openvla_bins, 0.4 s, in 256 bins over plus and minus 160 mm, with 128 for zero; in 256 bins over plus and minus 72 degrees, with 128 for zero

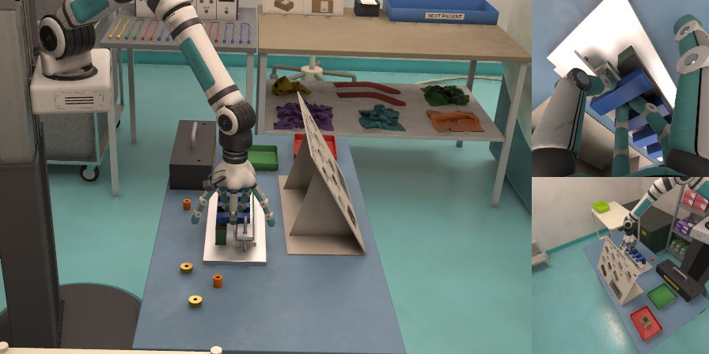R -78 91 1803, -4 89 45, -1 -45 89, 25, tips 0 -22 146, 90 -29 145, 10 17 145, -10 17 145, -90 -29 145. Base. Camera 1802, 4 -89 -45

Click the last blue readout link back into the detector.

128 108 108 128 131 130 44 128 128 128 129 128 128 128 128 128 128 128 128 126 127 127 128 128 128
